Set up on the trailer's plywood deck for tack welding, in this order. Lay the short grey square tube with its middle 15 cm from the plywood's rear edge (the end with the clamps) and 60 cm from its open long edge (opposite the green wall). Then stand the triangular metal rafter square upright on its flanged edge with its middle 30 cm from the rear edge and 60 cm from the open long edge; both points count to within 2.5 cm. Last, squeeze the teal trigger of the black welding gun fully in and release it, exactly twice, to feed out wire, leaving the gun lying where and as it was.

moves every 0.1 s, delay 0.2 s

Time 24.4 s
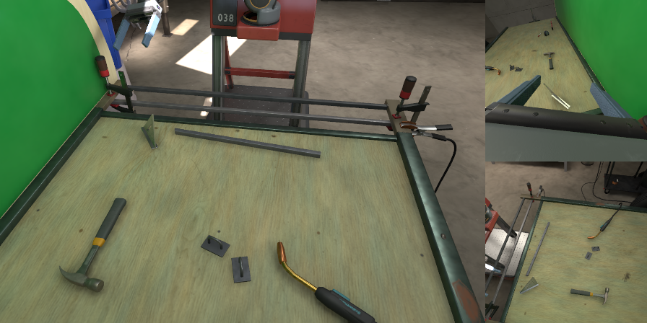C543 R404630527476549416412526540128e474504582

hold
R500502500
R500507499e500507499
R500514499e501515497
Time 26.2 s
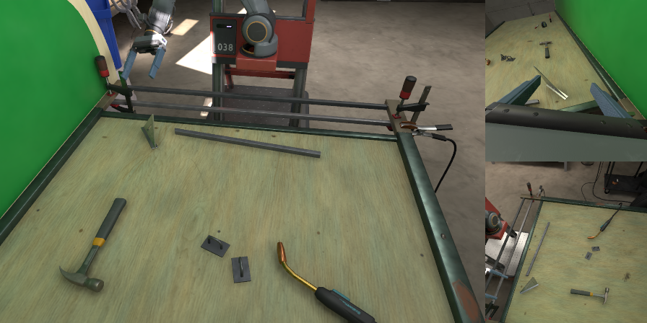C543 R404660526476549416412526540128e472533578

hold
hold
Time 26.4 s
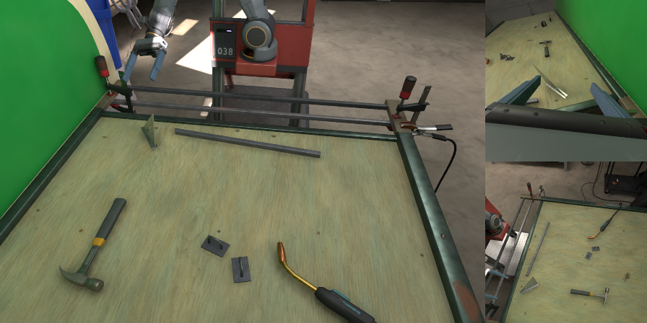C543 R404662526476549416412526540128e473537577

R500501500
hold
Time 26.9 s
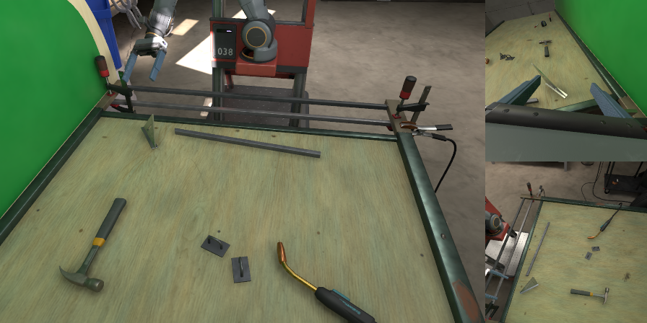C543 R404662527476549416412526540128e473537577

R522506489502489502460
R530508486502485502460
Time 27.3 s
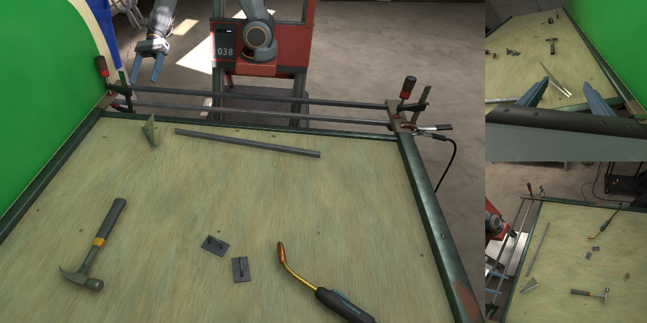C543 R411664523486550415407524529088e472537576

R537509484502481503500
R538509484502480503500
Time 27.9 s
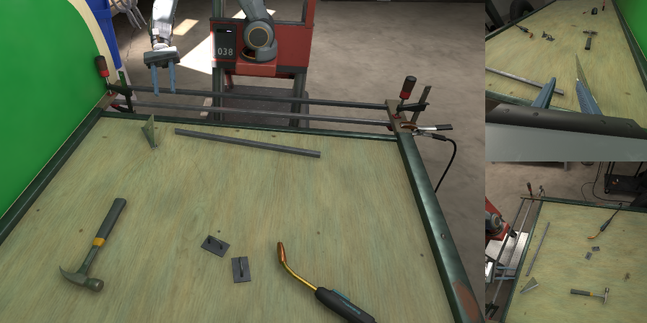C543 R434670512518553417402517489052e469538569

R537510485500481503500
R537510486500481502500
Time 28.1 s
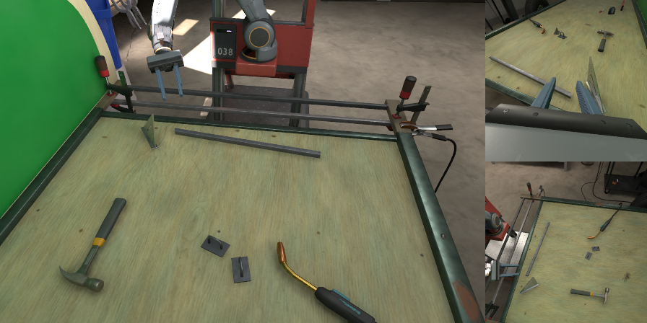C543 R442672508528554421404515476052e468539566

R538509486500480502500
R536508486500481503500
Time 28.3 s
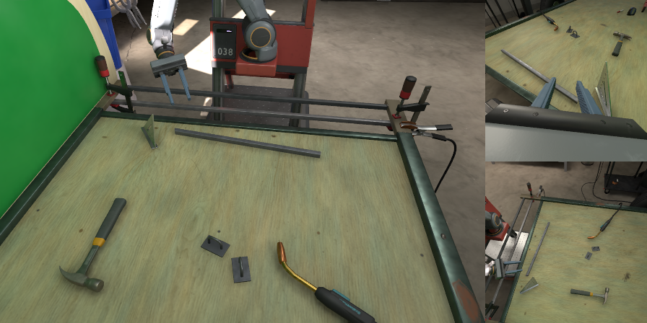C543 R448673506535555424407513466052e468539564

R536509485499481503500
R536510486499481503500
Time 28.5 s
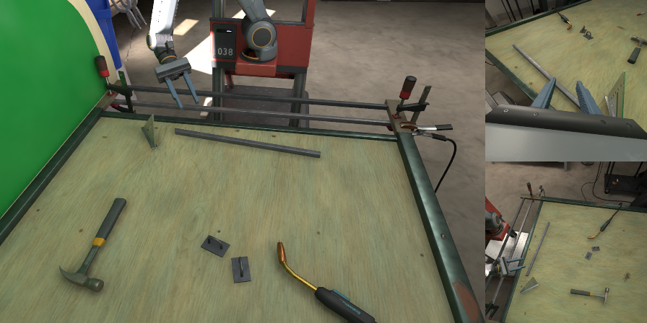C543 R458676502547556432414511450052e467540558

R536510486499480503500
R535509487499481503500
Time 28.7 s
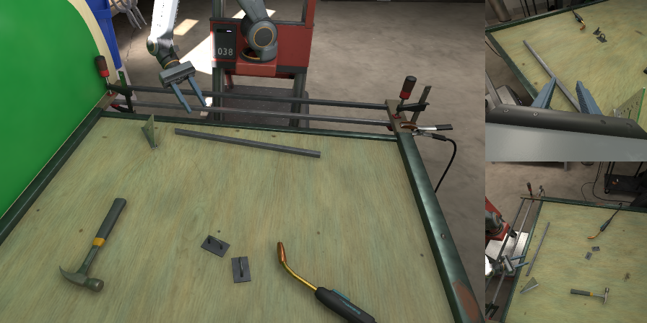C543 R463677499553557437419510441052e467540555

R535509487499481503500
R535509487499481503500
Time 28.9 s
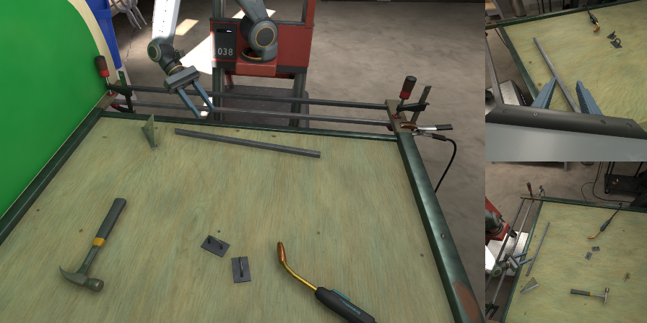C543 R471680496560558445429507430052e467541550

R534509487498481502500
R533509487498482502500
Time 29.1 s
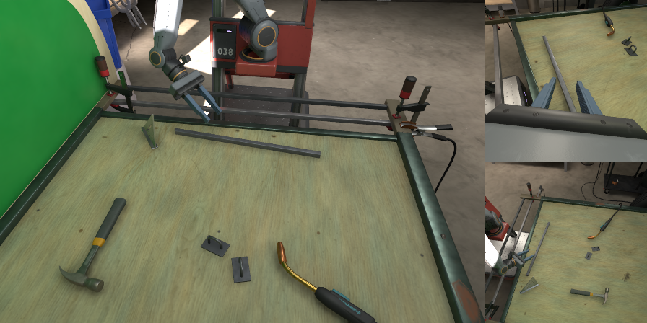C543 R478682493566559454439505421052e468542544

R531508488498483502500
R528507489498485502500
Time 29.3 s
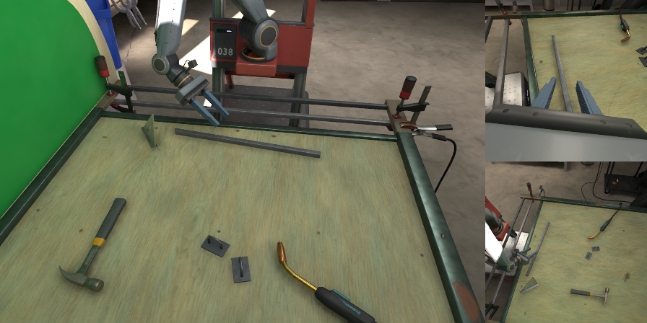C543 R487684489572560465454503411052e470544535

R520505492499489501500
R513503495499493501500
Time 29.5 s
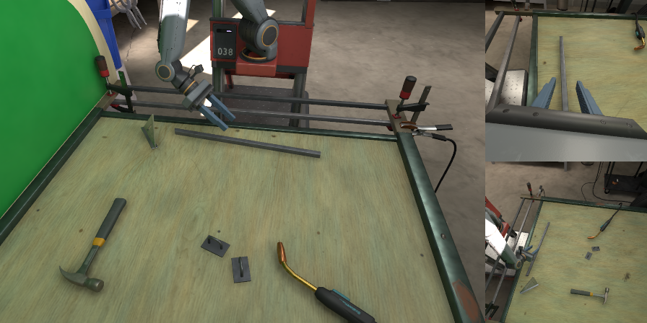C543 R494686487575561473466501406052e472545530

R506501498
R502501499500499500500
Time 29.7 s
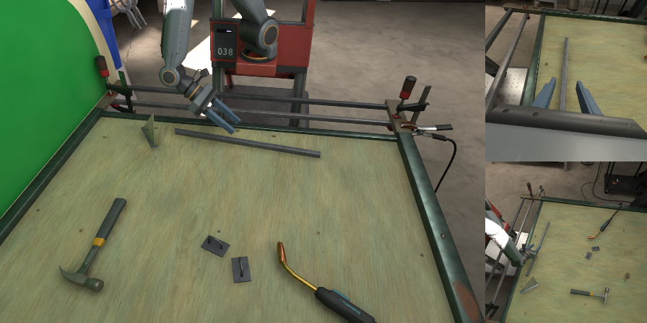C543 R497687485576561478471501404052e473545528

R500500500
hold
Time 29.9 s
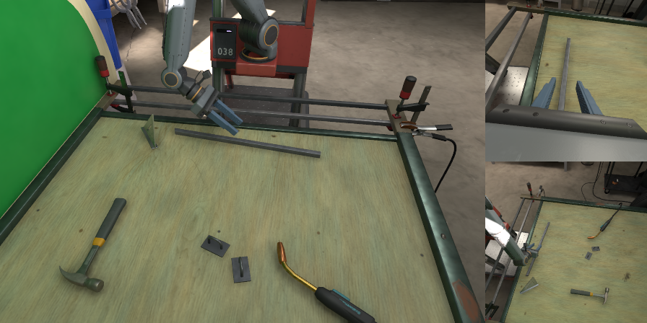C543 R499687485576562479474500403052e474546527

hold
R505506500
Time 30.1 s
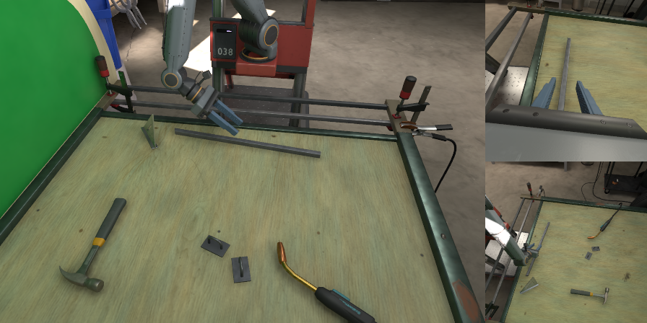C543 R499687485576562480474500403052e473546527

R510512499
R515520499
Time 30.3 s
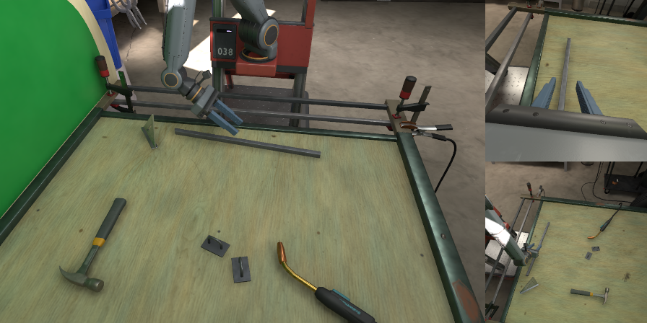C543 R499687485576561480474500403052e473546527

R517525498
R514525498
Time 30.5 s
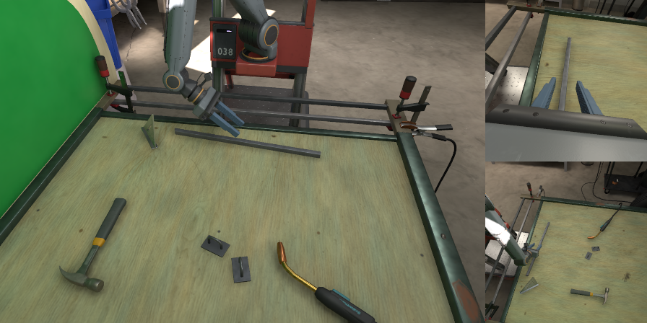C543 R501690484576561480474500403052e472548523

R509521498
R505516499
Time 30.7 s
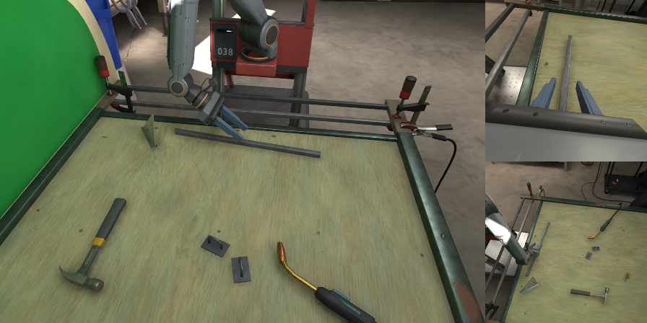C543 R505696484576561480474500403052e470552519

R503512499
R502506500
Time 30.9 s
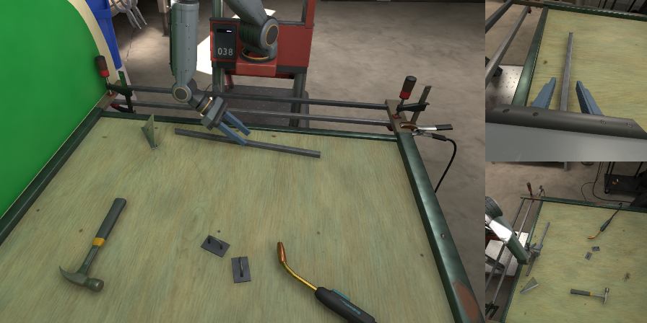C543 R506700484576561480474500403052e470554517

hold
hold
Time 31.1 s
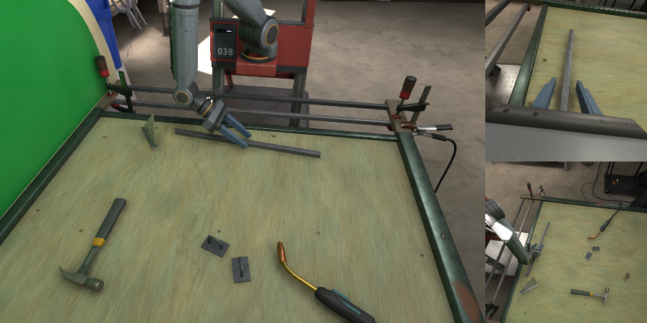C543 R507702484576561480474500403052e468556515

R500500500500499500460
R500500500500499500460
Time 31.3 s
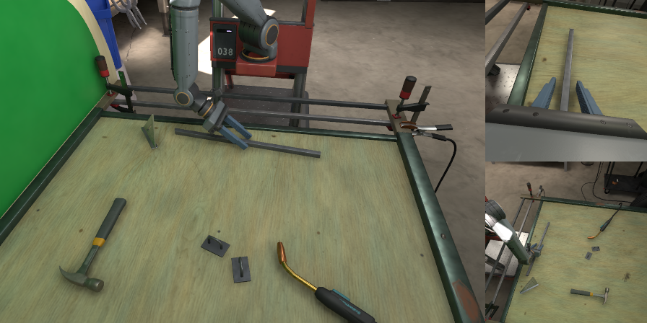C543 R507703484576561480474500403052e468556515

R500500500500500500460
hold
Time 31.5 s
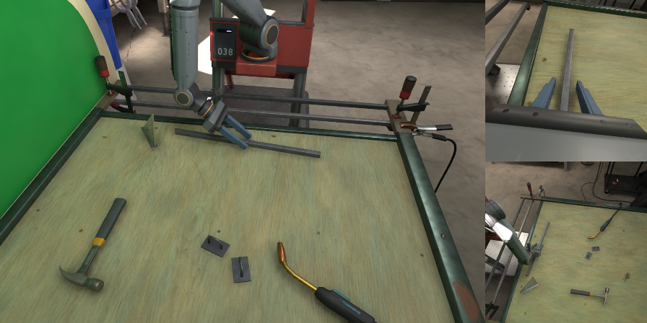C543 R507703484576561480475500403052e468556515

hold
R500500500500500500466
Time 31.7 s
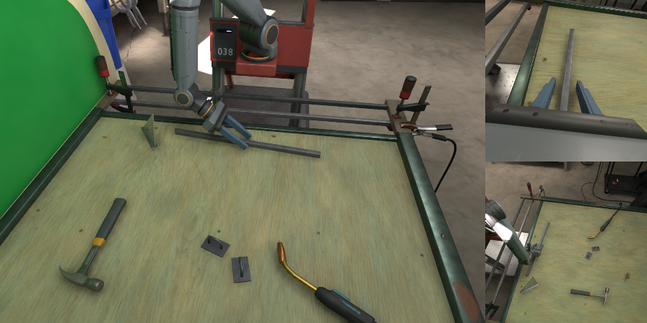C543 R507703484576561480475500403052e468556515

hold
hold
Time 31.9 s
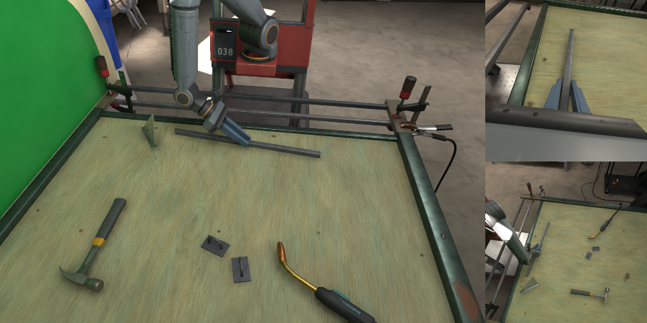C543 R507703484576561480475500403018e468556515

R500499500
R500494500
R500488500
R500480500
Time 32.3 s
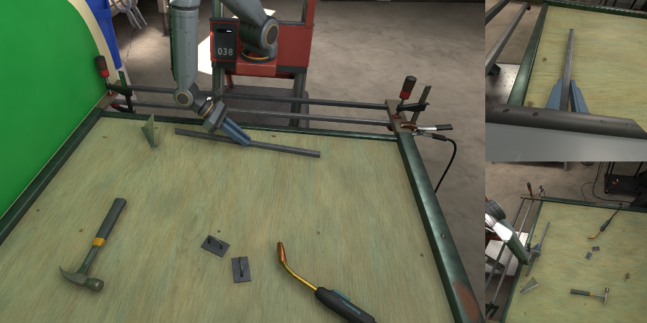C543 R507703484576561480475500403019e468556515

R500475500
R500477500
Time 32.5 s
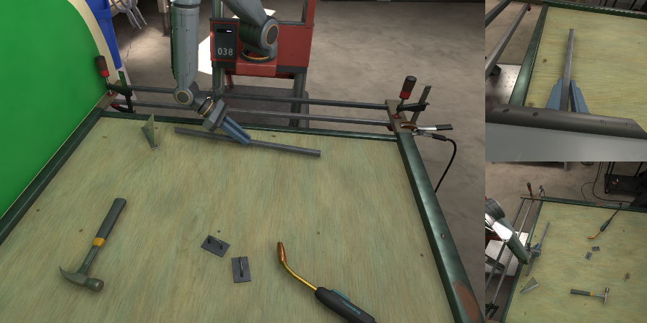C543 R507701484576562480475500403019e470554516

R500483500
R500491500
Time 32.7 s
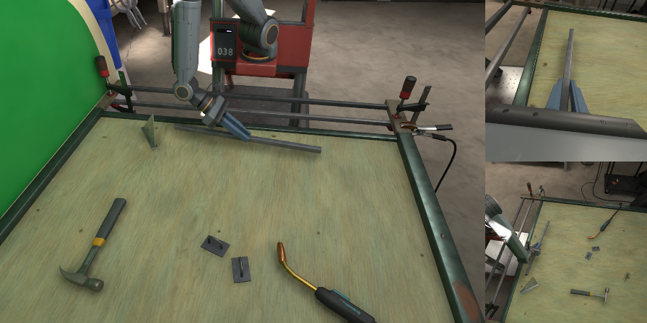C543 R507694484576562480475500403019e474549521

hold
hold
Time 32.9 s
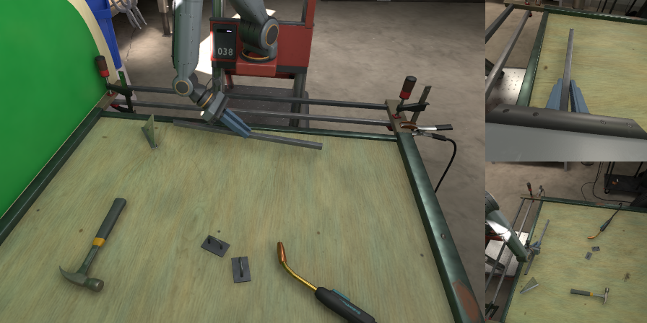C543 R508692483576562480475500403019e475548522

R496499495
R491499489500501500500
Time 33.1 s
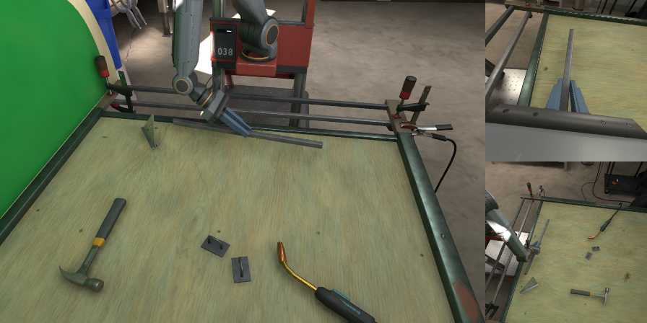C543 R508691483576562480475500403019e475547522

R486501481
R483504476499502500500
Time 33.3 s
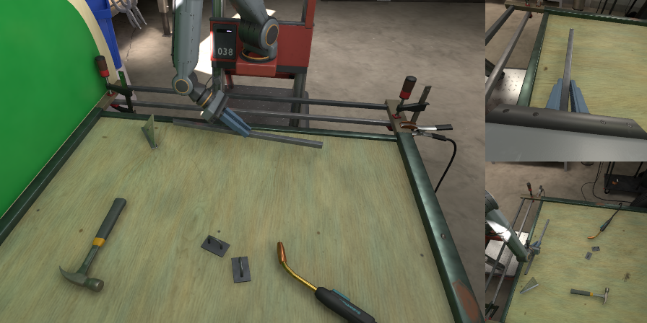C543 R506691482576562480475500403019e475548521

R484511477499502500500
R486517481500502500500
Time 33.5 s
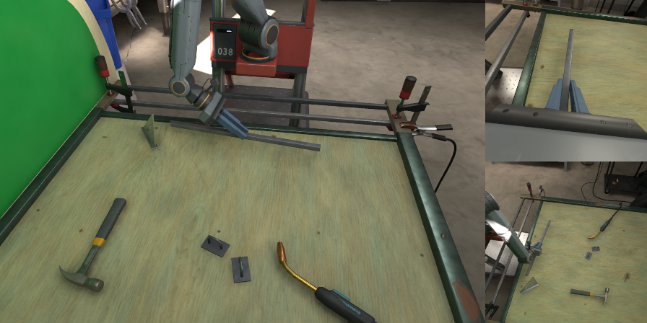C543 R504692479576562480474500403019e474549520

R491519488
R496517495
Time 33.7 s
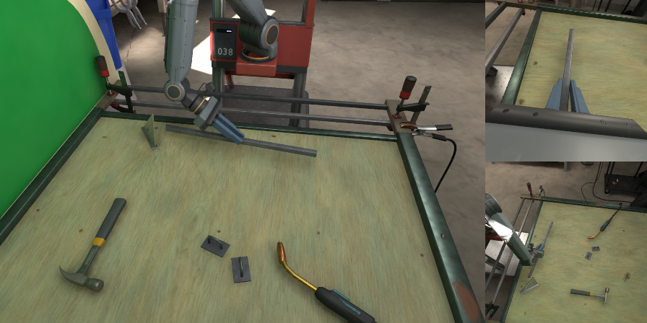C543 R500694474576561478473500404019e472552518

R499513499
R500510500
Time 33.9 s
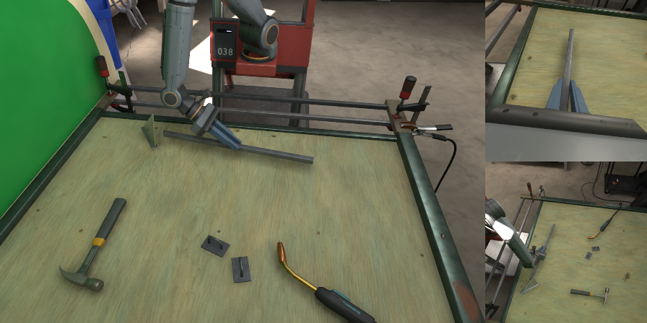C543 R498698471576561478472500404019e469556514

hold
hold
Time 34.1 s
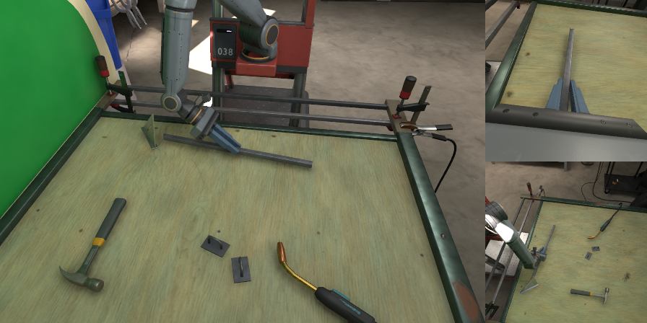C543 R498702471576562478472500404019e467558513

R500499500
hold
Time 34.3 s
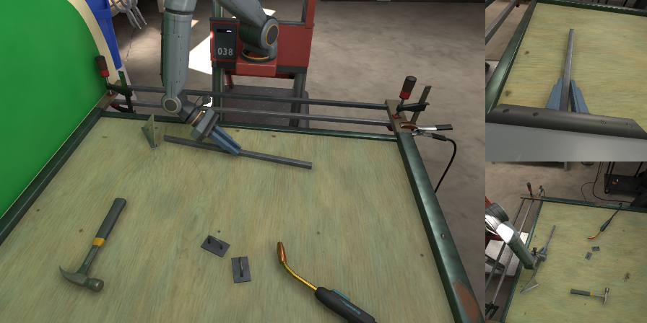C543 R498703471576561478472500404019e467559512

hold
hold
R500500500500500500523
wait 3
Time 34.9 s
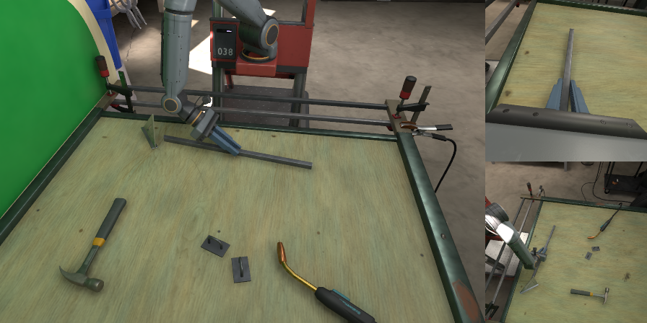C543 R498703471576561478472500404019e467559512

hold
hold
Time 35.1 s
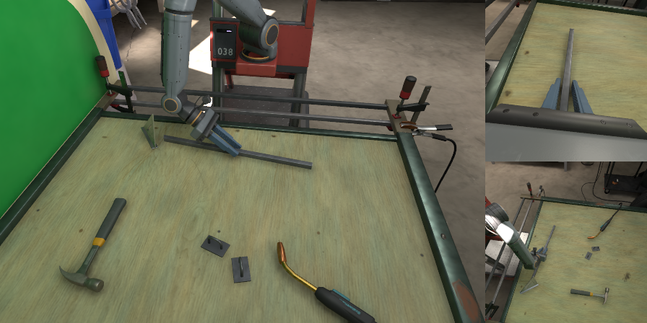C543 R498703471576561478472500404039e467559512

R500499500
R499494500
R498487501
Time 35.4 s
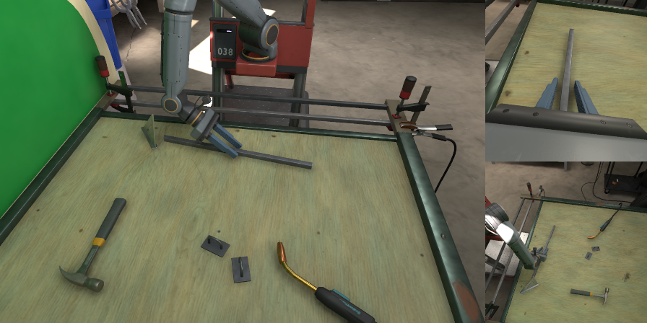C543 R498703471576561478472500404042e467559512

R497474501
R496463501
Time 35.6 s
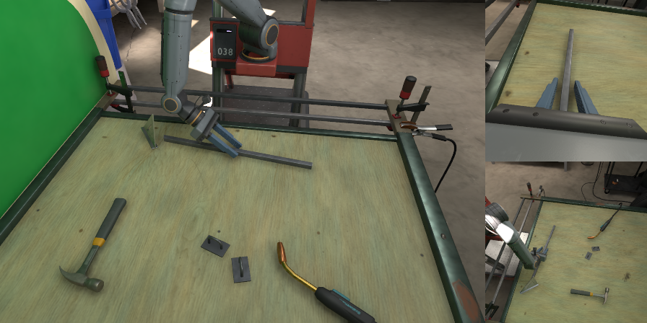C543 R498702471576561478472500404042e467558512

R490456504500502500500
R482454507499504500500
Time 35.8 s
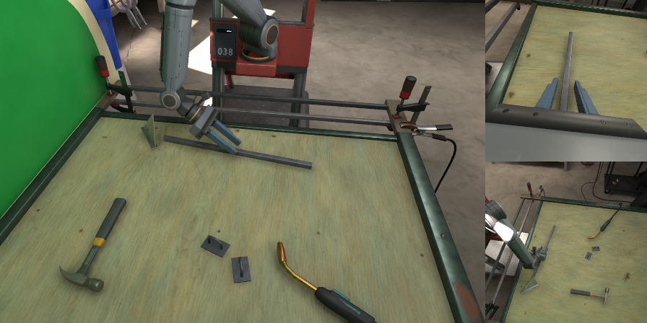C543 R497697471576561478472500404042e469555515

R470463512498507500500
R459475516498510499504
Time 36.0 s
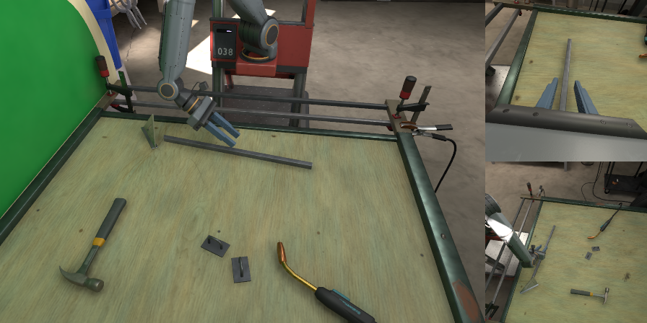C543 R496688472575562477471500404042e473549521

R453486519498512499500
R450490520498513500500
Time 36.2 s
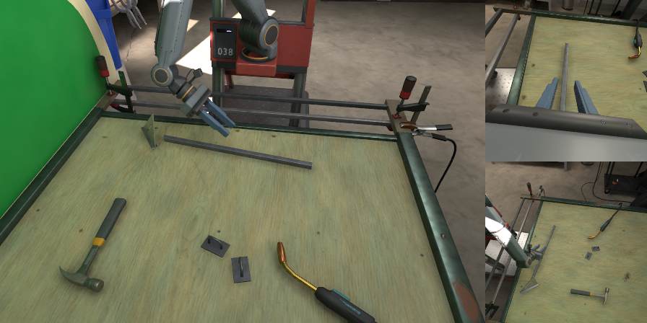C543 R487678475573561471464498407042e474543532

R450493520498513500500
R449494520498513500500
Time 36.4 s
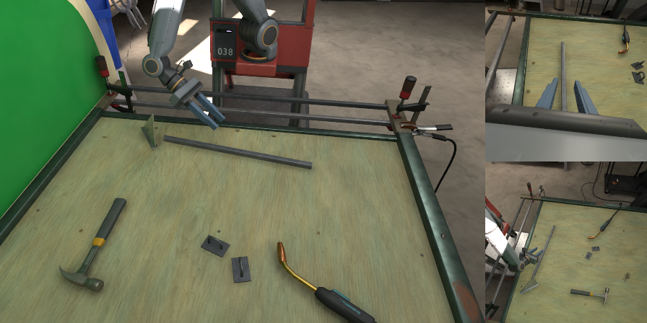C543 R480676478571561465458497409044e473542536

R449494520498513501500
R449494520499513501500
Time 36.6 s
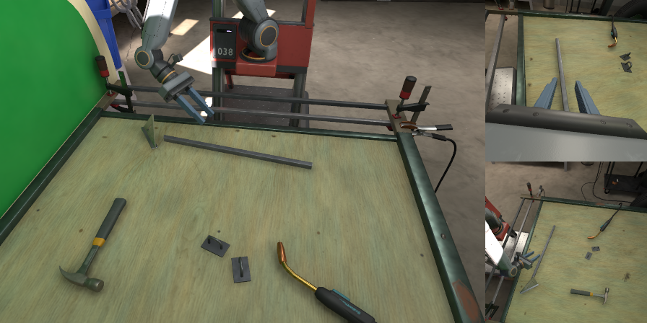C543 R469674483568560457449496414046e470542541

R450494520499513501500
R449493520498513501500
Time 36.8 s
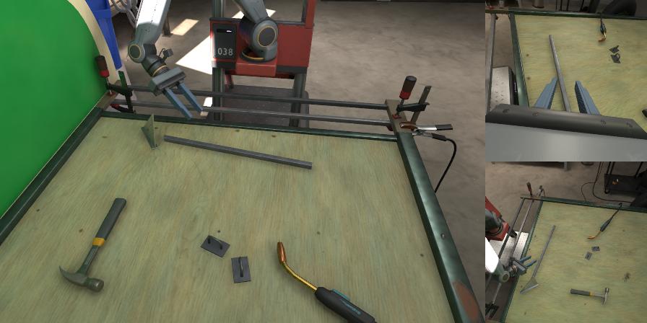C543 R456673489561559448439494421046e465542549

R448493521498514501500
R449494520498514502500
